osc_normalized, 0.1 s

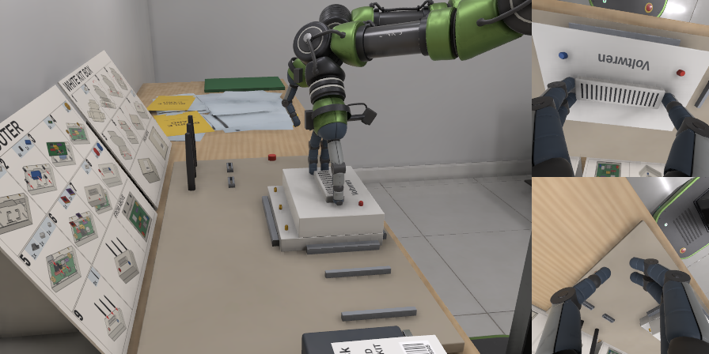R 424 -335 109, 0 0 -100, -79 62 0, 26, tips 0 -22 145, 12 21 146, -12 21 147. L 445 -1 92, -2 -1 -100, -3 100 -1, 119, tips 0 67 144, 12 -68 146, -12 -69 146. Base. Camera 643 804 435, -10 -92 -38, -99 11 -1

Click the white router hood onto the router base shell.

[0.000, 0.000, 0.000, 0.000, 0.000, 0.000, 0.58, 0.000, 0.000, 0.000, 0.000, 0.000, 0.000, 0.000, 0.000, 0.000, -0.002, -0.001, -0.002, 0.000, 0.000, 0.000, -0.97, 0.000, 0.005, 0.006, 0.000, 0.012, 0.006, 0.000, 0.013, 0.006, 0.000, 0.000, 0.000]
